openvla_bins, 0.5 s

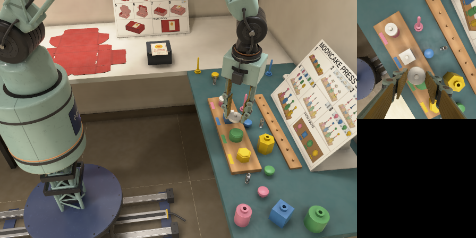R 207 -22 1094, 0 72 69, 87 34 -36, 50. Base. Camera 1627, 0 -74 -67

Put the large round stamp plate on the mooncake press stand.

131 158 118 128 128 128 57 128 128 128
